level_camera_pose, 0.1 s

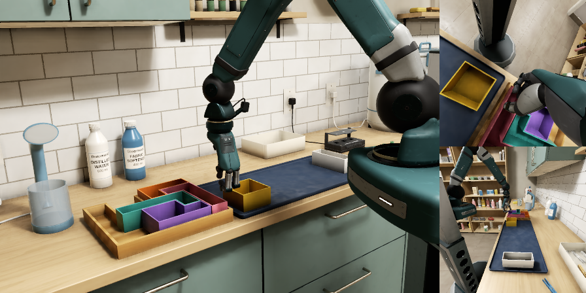R -11 335 980, -26 79 56, 31 61 -73, 14, tips 15 37 124, 23 66 101, 5 68 107. Base. Camera 441, -1 25 97, 100 4 0
R497584495474579556531561427014t500500500i500500500m500500500 B500500500

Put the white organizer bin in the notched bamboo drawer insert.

R510584506484579559519561423015t500499500
